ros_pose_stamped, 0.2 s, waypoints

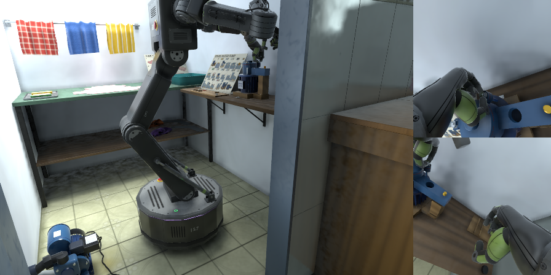R 473 -185 1035, 0 0 -100, 99 14 0, 23, tips 17 21 106, 17 73 107, 6 44 74, -10 40 66, -21 39 60. L 581 85 966, 0 1 -100, -93 -38 0, 2, tips 18 -34 106, 18 -58 107, 6 -43 67, -10 -40 60, -21 -39 54. Base. Camera -329 -1296 1027, 35 88 -32, 93 -38 -3
right_pose: {position: {x: 0.4730, y: -0.1847, z: 1.0346}, orientation: {x: 0.658, y: 0.753, z: 0.001, w: 0.002}}
right_gripper: {position: 0.0230}
right_thumb: {thumb_x: 0.0168, thumb_y: 0.0205, thumb_z: 0.1062}
right_index: {index_x: 0.0169, index_y: 0.0732, index_z: 0.1073}
right_middle: {middle_x: 0.0062, middle_y: 0.0438, middle_z: 0.0743}
right_ring: {ring_x: -0.0096, ring_y: 0.0399, ring_z: 0.0659}
right_little: {little_x: -0.0208, little_y: 0.0392, little_z: 0.0599}
left_pose: {position: {x: 0.5810, y: 0.0847, z: 0.9656}, orientation: {x: -0.830, y: 0.557, z: 0.004, w: 0.004}}
left_gripper: {position: 0.0018}
left_thumb: {thumb_x: 0.0177, thumb_y: -0.0339, thumb_z: 0.1058}
left_index: {index_x: 0.0184, index_y: -0.0582, index_z: 0.1073}
left_middle: {middle_x: 0.0064, middle_y: -0.0432, middle_z: 0.0674}
left_ring: {ring_x: -0.0100, ring_y: -0.0399, ring_z: 0.0599}
left_little: {little_x: -0.0208, little_y: -0.0393, little_z: 0.0545}
base: {forward: 0.0000, left: 0.0000, turn_left: 0.000}

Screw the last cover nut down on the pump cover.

right_pose: {position: {x: 0.4730, y: -0.1843, z: 1.0357}, orientation: {x: 0.658, y: 0.753, z: 0.000, w: 0.002}}
right_gripper: {position: 0.0236}
right_index: {index_x: 0.0166, index_y: 0.0740, index_z: 0.1076}
right_middle: {middle_x: 0.0062, middle_y: 0.0439, middle_z: 0.0744}
right_ring: {ring_x: -0.0097, ring_y: 0.0399, ring_z: 0.0656}
right_little: {little_x: -0.0206, little_y: 0.0392, little_z: 0.0599}
left_pose: {position: {x: 0.5821, y: 0.0846, z: 0.9673}, orientation: {x: -0.679, y: 0.734, z: 0.002, w: 0.003}}
left_gripper: {position: 0.0000}
left_thumb: {thumb_x: 0.0180, thumb_y: -0.0412, thumb_z: 0.1027}
left_index: {index_x: 0.0192, index_y: -0.0523, index_z: 0.1042}
left_middle: {middle_x: 0.0064, middle_y: -0.0432, middle_z: 0.0648}
left_ring: {ring_x: -0.0101, ring_y: -0.0404, ring_z: 0.0582}
left_little: {little_x: -0.0207, little_y: -0.0393, little_z: 0.0532}
